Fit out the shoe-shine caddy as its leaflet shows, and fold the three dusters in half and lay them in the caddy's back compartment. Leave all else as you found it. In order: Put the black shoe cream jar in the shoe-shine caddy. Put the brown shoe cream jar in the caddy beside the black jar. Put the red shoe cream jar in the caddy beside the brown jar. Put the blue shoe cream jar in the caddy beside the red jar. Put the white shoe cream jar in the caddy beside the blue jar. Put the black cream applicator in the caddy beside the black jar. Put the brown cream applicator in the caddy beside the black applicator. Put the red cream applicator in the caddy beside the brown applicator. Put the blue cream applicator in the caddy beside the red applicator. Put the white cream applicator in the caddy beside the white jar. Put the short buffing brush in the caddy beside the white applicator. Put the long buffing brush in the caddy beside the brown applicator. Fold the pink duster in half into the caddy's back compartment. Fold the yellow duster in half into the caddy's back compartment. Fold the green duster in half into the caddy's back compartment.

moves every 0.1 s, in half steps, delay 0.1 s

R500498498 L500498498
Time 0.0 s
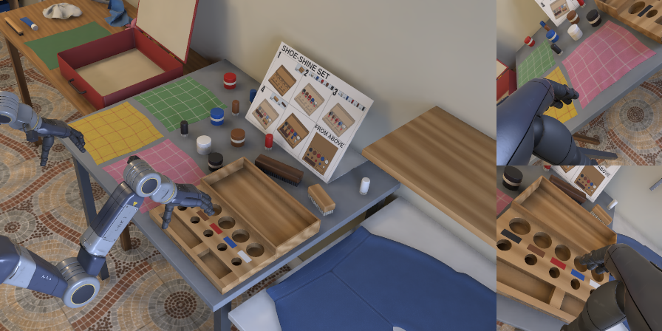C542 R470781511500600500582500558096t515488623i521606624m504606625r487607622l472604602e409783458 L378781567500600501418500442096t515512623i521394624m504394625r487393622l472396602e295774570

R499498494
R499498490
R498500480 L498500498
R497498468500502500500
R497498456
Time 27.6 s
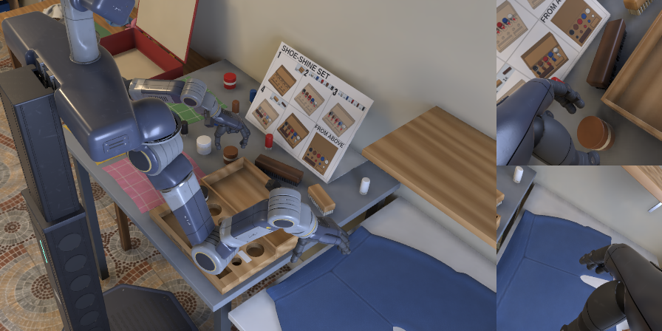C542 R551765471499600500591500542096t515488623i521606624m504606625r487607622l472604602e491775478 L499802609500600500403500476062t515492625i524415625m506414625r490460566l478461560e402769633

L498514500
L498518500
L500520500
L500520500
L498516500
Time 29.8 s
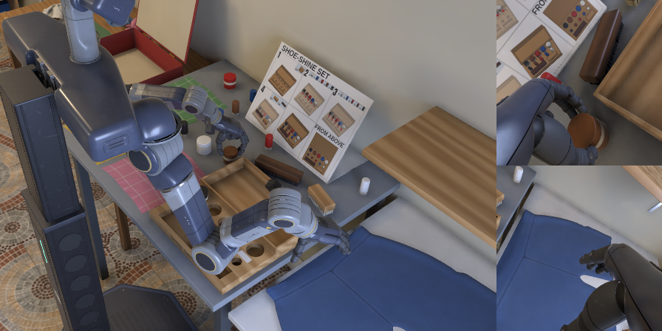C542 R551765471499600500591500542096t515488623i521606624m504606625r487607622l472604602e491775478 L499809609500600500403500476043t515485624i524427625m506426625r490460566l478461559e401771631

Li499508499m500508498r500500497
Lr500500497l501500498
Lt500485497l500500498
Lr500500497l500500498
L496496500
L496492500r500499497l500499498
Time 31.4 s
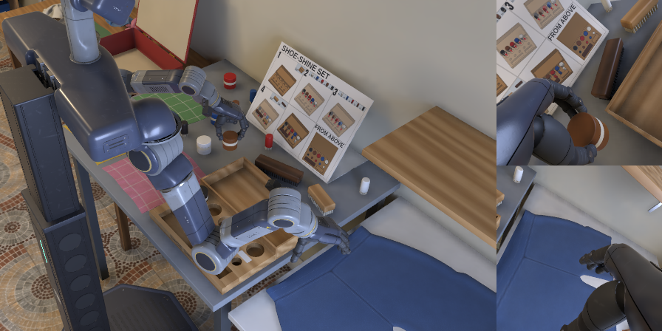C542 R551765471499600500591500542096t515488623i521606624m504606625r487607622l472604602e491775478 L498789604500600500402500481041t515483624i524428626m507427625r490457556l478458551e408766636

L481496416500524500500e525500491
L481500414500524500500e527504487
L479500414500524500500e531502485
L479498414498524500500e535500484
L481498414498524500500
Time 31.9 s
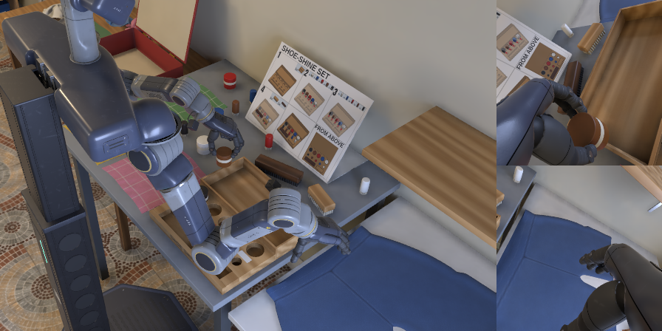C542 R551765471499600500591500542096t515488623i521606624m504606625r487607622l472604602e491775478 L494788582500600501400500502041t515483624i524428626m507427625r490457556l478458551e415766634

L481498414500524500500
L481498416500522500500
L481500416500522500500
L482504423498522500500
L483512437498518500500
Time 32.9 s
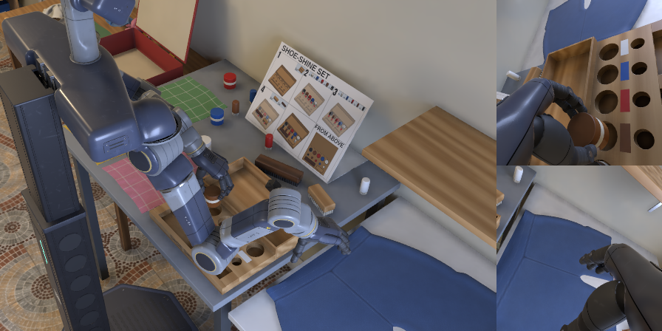C542 R551765471499600500591500542096t515488623i521606624m504606625r487607622l472604602e491775478 L487796547500600500406500533041t515483624i524428626m507427625r490457556l478458551e428768624

L496516500
L498508502
L498502500
hold
hold
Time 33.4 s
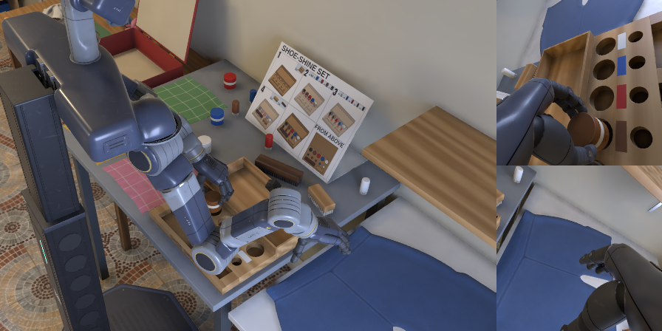C542 R551765471499600500591500542096t515488623i521606624m504606625r487607622l472604602e491775478 L487800548500600500406500533041t515483624i524428626m507427625r490457556l478458551e425769623

hold
L498500498
L500504498t502485498m499508498
L500508498
L498508498
L496508500
L496510502
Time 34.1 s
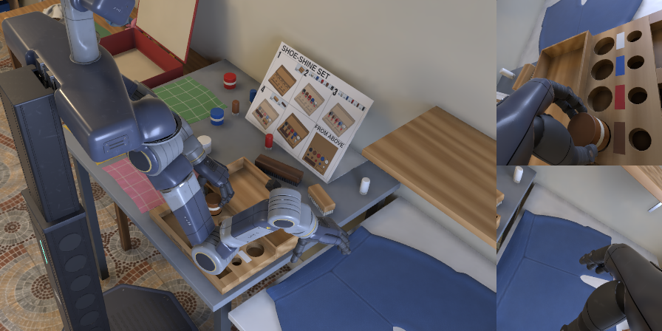C542 R551765471499600500591500542096t515488623i521606624m504606625r487607622l472604602e491775478 L487802547500600500406500533041t516483624i524428626m506427625r490457556l478458551e425770623

L498510502
L498510500
L498510500
L496510500
L496510500t500485497
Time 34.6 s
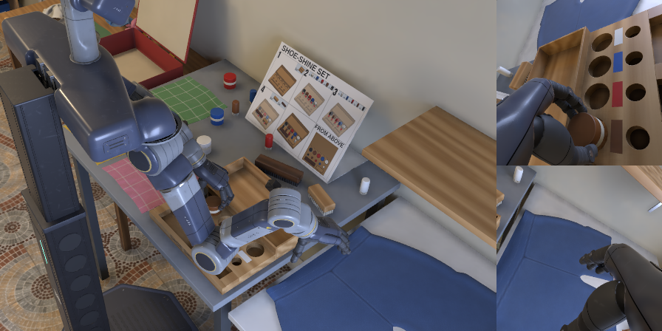C542 R551765471499600500591500542096t515488623i521606624m504606625r487607622l472604602e491775478 L487805547500600500406500533041t516483624i524428626m506427625r490457556l478458551e424771623

L498508500
L498504500
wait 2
Lt500492499i500504499m500504499
Lt501500500i500501500m500501500
Lt500501500i500498500m500498500
Lt500502500i500497500m500497500
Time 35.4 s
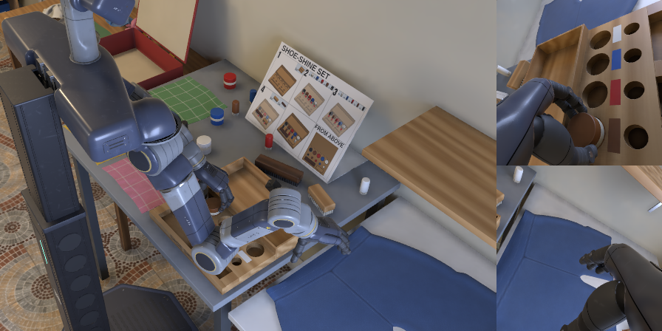C542 R551765471499600500591500542096t515488623i521606624m504606625r487607622l472604602e491775478 L487807547500600500406500533043t516485624i524427626m506427625r490457556l478458551e423771623

Lt500503500i500496500m500496500
Lt500504500i500496500m500496500
Lt500502500i500495500m500497500r500501502l500501501
Lt500499500m500498500r500502504
L498496500i500498500r500503505l501502505
L498492500r500501506l501501504
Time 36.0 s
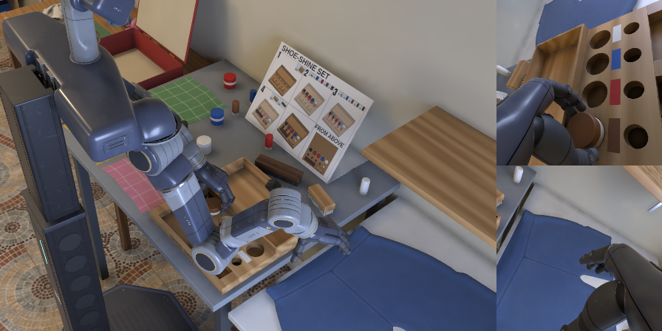C542 R551765471499600500591500542096t515488623i521606624m504606625r487607622l472604602e491775478 L487807547500600500406500533052t515488624i524421625m506421625r490458558l478459552e423771622

L498482500
L496470502r500500504l500500502
L496458502r500500502e521484508
L496448502m501500500r500500502l500500502
L499448512500498500500
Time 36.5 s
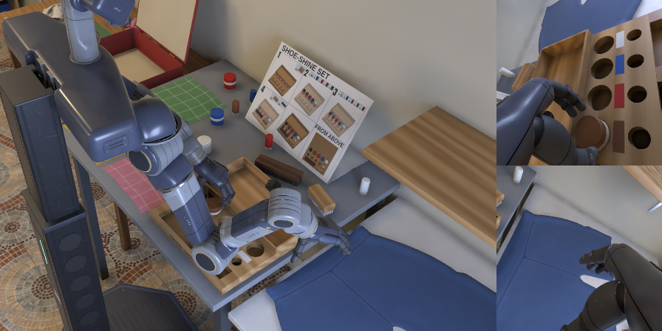C542 R551765471499600500591500542096t515488623i521606624m504606625r487607622l472604602e491775478 L487801547500600500406500533051t516487624i524420625m506421625r490460565l478461557e425769623

L499454532500494500500l500500502
L500468558500490500500
L503484582500486500500
L504496596500482500500l501500501e444496540
L503498600500482500500e442494538
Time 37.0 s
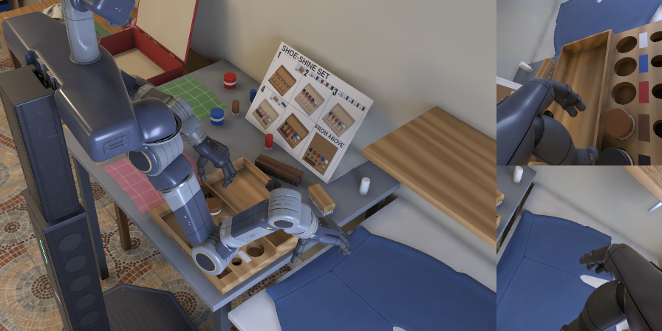C542 R551765471499600500591500542096t515488623i521606624m504606625r487607622l472604602e491775478 L488791559500600500404500526051t516486624i524420625m507421625r490459566l478461559e422767629

L503498600500482500500e441494532
L502498598500482500500e444492526
L502500598500482500500
L503500600500480500500
L505498600502480500500
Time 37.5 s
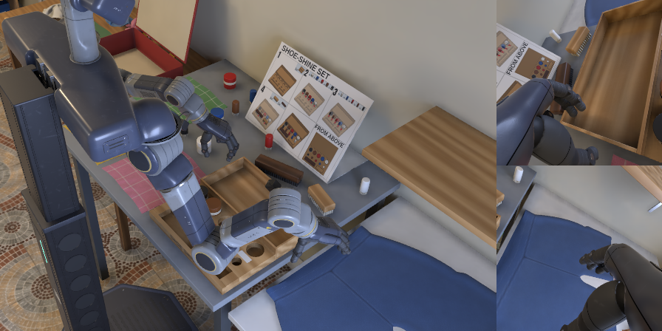C542 R551765471499600500591500542096t515488623i521606624m504606625r487607622l472604602e491775478 L490791586500600500400500509051t516486624i524420625m507421625r490459566l479461560e406765637

L505498600502482500500
L505498600500482500500e467484516
L502498598500482500500e472482517
L502498598500480500500
L502498598500480500500
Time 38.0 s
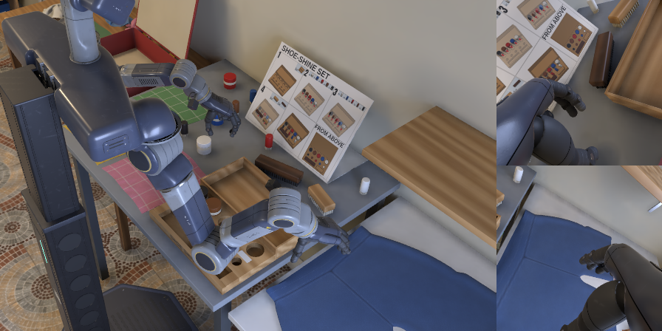C542 R551765471499600500591500542096t515488623i521606624m504606625r487607622l472604602e491775478 L491791613500600500400500492051t516486624i524420625m507421625r490459566l479461560e395762641

R498498500 L505498600500482500500
L505498600502482500500
L504498598502482500500e494482515
L502498598500482500500e497480514
L503498600500480500500e501482514
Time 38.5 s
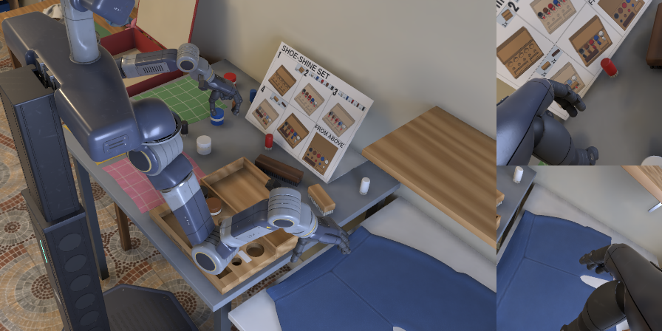C542 R551765471500600500591500542096t515488623i521606624m504606625r487607622l472604602e491775478 L493790641500600500403500474051t516486624i524420625m507421625r490459566l479461560e392759644

L502498598500480498500e505482513
L504498598502482498500
L504498598502482500500
L504498598502482500500
L504498598500480500500
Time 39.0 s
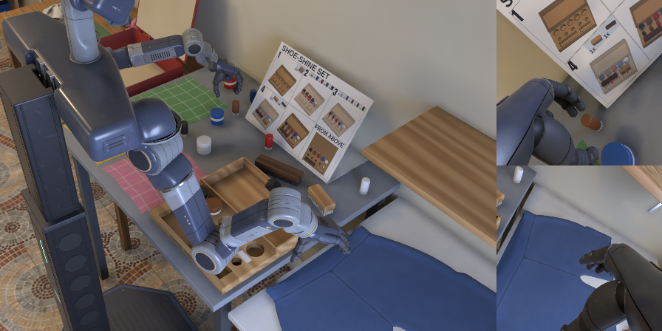C542 R551764471500600500591500542096t515488623i521606624m504606625r487607622l472604602e491775478 L494790668500600500409500458051t516486624i524420625m507421625r490459566l479461560e394754647

L504498598500480500500e526472517
L504498598502482500500e530470517
L502498598502482498500e536470514
L502498598502480498500
L504500592502482500500
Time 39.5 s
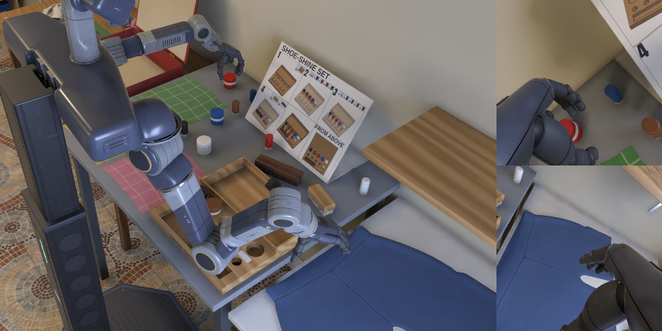C542 R551764471500600500591500542096t515488623i521606624m504606625r487607622l472604602e491775478 L496790695500600499418499442051t516486624i524420625m507421625r490459566l479461560e402746652

L503504584502484500500
L503512566502488500500
L500526540502492500500
L500536518502496500500
L499536506
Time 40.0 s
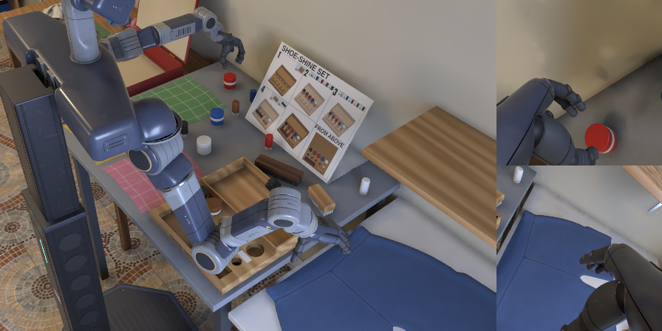C542 R551765471500600500591500542096t515488623i521606624m504606625r487607622l472604602e491775478 L497792715499600499426499433051t516486624i524420625m507421625r490459566l479461560e414740652

L498530500
L498520498
L498510498
hold
L498500498500498500500
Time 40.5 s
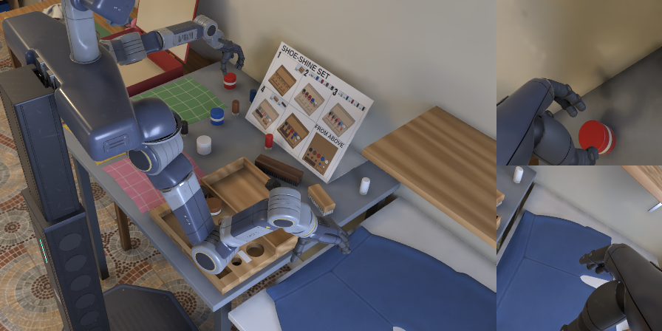C542 R551764471500600500591500542096t515488623i521606624m504606625r487607622l472604602e491775478 L497800716500600500427500432051t516486624i524420625m507421625r490459566l479461560e416742651

hold
hold
L496502498t499504500i500496500m500495500
L496508498
L496516500
